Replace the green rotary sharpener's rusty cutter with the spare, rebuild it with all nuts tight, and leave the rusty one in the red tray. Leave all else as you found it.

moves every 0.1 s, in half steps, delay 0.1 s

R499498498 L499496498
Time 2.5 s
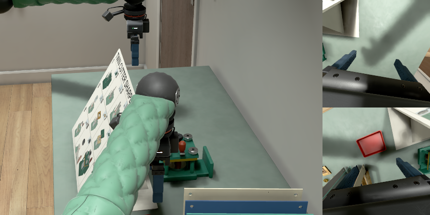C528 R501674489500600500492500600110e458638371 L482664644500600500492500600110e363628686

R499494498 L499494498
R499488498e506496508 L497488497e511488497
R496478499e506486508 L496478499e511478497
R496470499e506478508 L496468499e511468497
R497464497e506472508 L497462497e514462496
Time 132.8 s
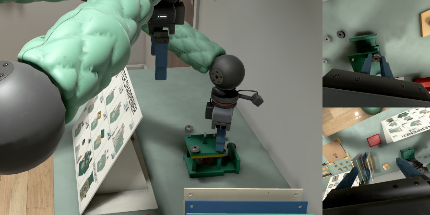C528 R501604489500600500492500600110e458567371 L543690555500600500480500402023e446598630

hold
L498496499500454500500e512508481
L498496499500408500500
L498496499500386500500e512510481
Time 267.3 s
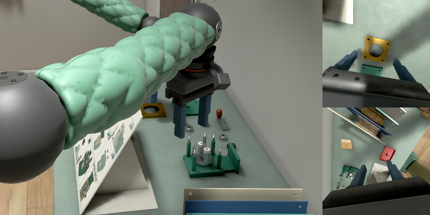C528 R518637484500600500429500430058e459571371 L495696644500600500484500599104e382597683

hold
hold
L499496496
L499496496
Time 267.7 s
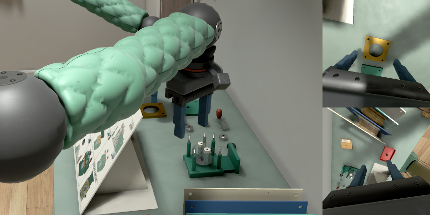C528 R518637484500600500429500430058e459571371 L495696644500600500484500599104e382597683

hold
hold
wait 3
L496510499
L496526499
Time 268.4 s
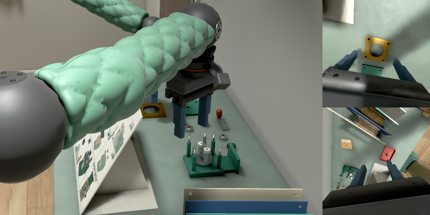C528 R518637484500600500429500430058e459571371 L496696643500600500484500599104e382597683

L496540499
L498544499
L498544499
L499536498
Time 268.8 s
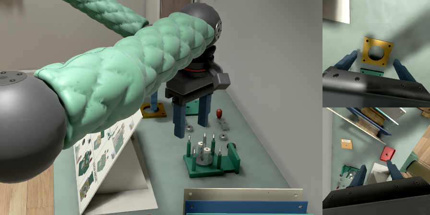C528 R518637484500600500429500430058e459571371 L495704644500600500484500599104e384600682

L496528499
L498518499
L496510499e522504490
hold
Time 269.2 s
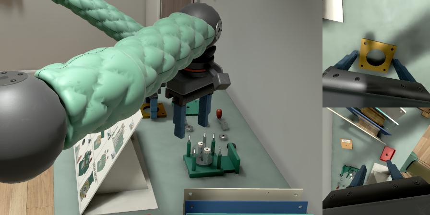C528 R518637484500600500429500430058e459571371 L495710644500600500484500599104e385603681

hold
L499496498500500500478
hold
hold
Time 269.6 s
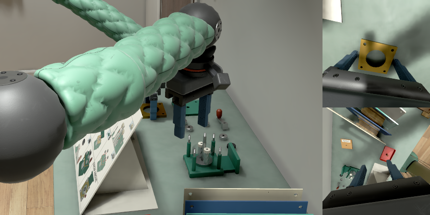C528 R518637484500600500429500430058e459571371 L495711644500600500484500599100e386602681

hold
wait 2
L499476498500500500490
L499452498
L501418498
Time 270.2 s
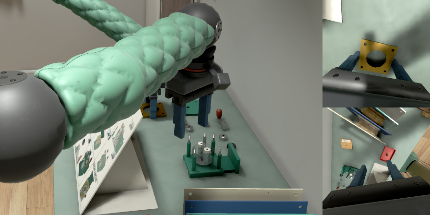C528 R518637484500600500429500430058e459571371 L495711644500600500484500599090e386602681

L501394496
L509384490e509472498
L527386481e526472491
L550406467e559478476
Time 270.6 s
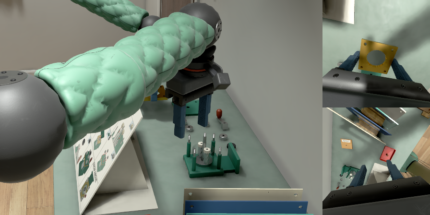C528 R518637484500600500429500430058e459571371 L496692643500600500484500599089e382596683

L571430452
L582452435
L581466424
L564478413e598502444
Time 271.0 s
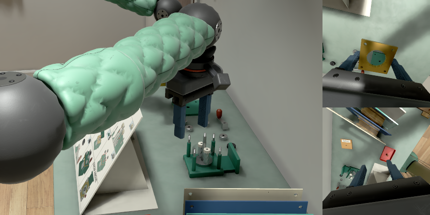C528 R518637484500600500429500430058e459571371 L510678634500600500484500599089e394592678

L551482400e588502445
L537486392e584508444
L530490388e580510443
L524496386e579510440
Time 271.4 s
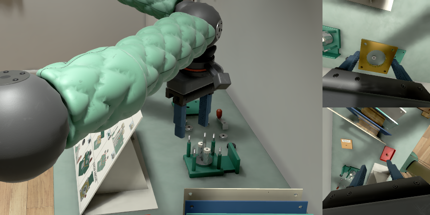C528 R518637484500600500429500430058e459570371 L521675618500600500484500599089e409592669

L524492384e577510438
L522492384e576508435
L521494387e572514434
L521492396e565510436
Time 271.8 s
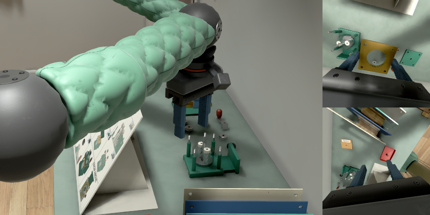C528 R518637484500600500429500430058e459570371 L527676592500600500484500599089e422592659

L517494407e561512437
L512496424e550510446
L511498436e547510447
L510502445
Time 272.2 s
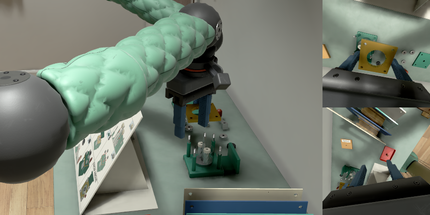C528 R518637484500600500429500430058e459570372 L531675575500600500484500599089e432593649

L509510450
L504532466
L501544484
L499542496
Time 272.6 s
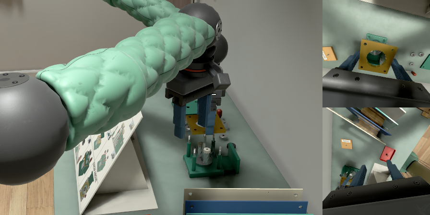C528 R518637484500600500429500430058e459571371 L533678564500600500484500599089e437595643

L497532497e512522481
L496514499
hold
L498494499
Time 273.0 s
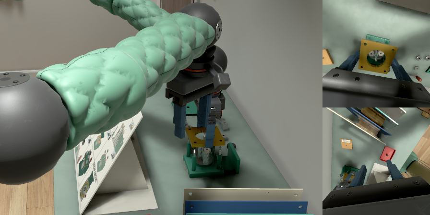C528 R518637484500600500429500430058e459570371 L533687562500600500484500599089e438599641

hold
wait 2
L498494501
hold
L496494501
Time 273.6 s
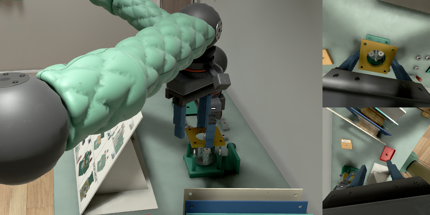C528 R518637484500600500429500430058e459570371 L533687562500600500484500599089e438599641

hold
hold
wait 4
L498496499
L498500499
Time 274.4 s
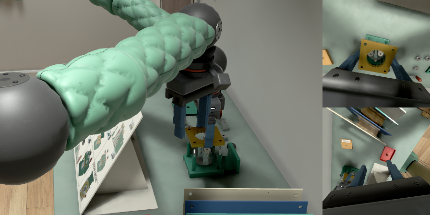C528 R518637484500600500429500430058e459570371 L533687563500600500484500599089e438599641

L498504499
L496506499
L496506499
L498506499
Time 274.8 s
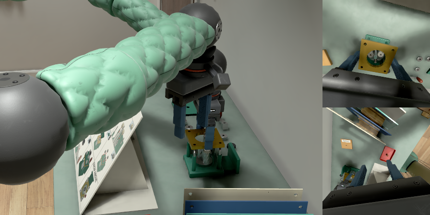C528 R518637484500600500429500430058e459570371 L533689563500600500484500599089e438600641

L498506499
L498494499
hold
hold
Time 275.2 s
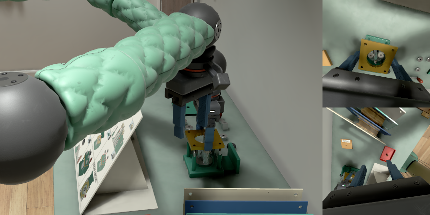C528 R518637484500600500429500430058e459571372 L533689563500600500484500599089e438600641

hold
hold
hold
L498494499
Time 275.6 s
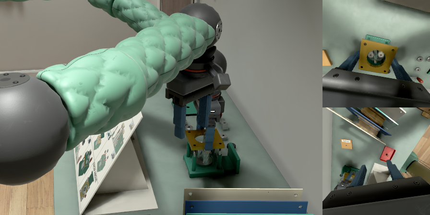C528 R518637484500600500429500430058e459570371 L533689563500600500484500599089e438600641

L500496500
L500496500
L498496501
L496496501
L494496500
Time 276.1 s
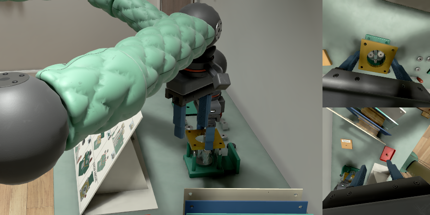C528 R518637484500600500429500430058e459570371 L533689563500600500484500599089e438600641

L494496498
L495496496
L497496495
L500496494
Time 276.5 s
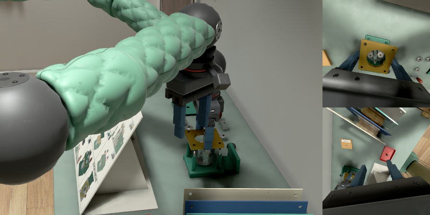C528 R518637484500600500429500430058e459570371 L533689563500600500484500599089e438600641

L501496496
L502496499
hold
L499494502
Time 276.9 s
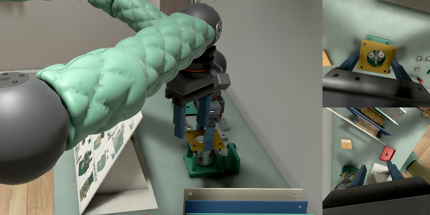C528 R518637484500600500429500430058e459571371 L533689562500600500484500599089e438600641

hold
L496494501
hold
L496494501
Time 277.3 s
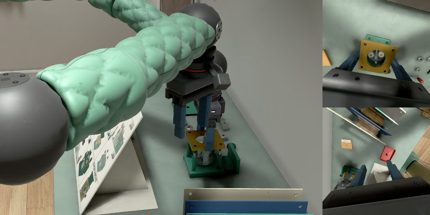C528 R518637484500600500429500430058e459570371 L533690562500600500484500599089e438600641

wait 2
L498496501
L498500501
L498504501
L498506501
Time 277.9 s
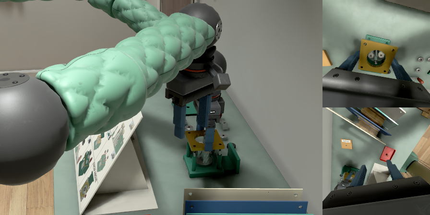C528 R518637484500600500429500430058e459570371 L533690562500600500484500599089e438601641

L498490501
hold
hold
hold
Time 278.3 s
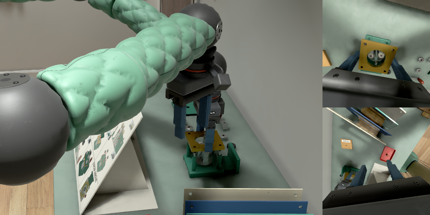C528 R518637484500600500429500430058e459570371 L533690562500600500484500599089e438601641

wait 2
L499494502
L499496502
hold
L499496504
L496494505
L494494505
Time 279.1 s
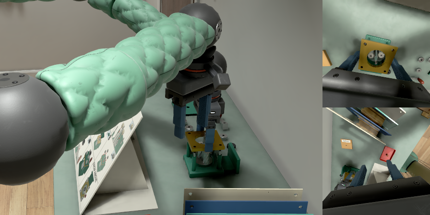C528 R518637484500600500429500430058e459570371 L533690562500600500484500599089e438601641

L493494502
L494494500
L494494498
L496494499
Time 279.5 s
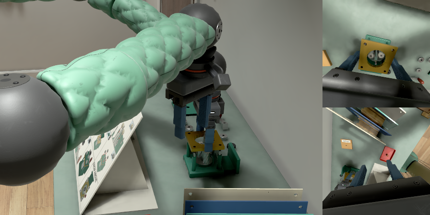C528 R518637484500600500429500430058e459570371 L533690562500600500484500599089e438601641

L499494498
hold
L500494500
L499494502
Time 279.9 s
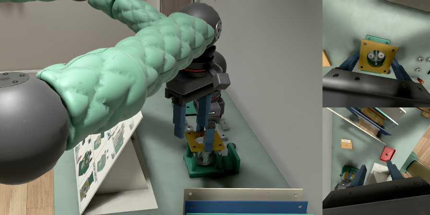C528 R518637484500600500429500430058e459570371 L533690562500600500484500599089e438601641

hold
L496494501
hold
hold
L498494501
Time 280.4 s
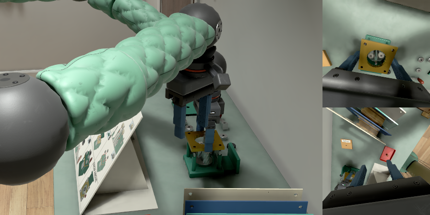C528 R518637484500600500429500430058e459570371 L533691562500600500484500599089e438601641

hold
L498496501
L498500501
L498504501
L498506501
L498490499
L498486501
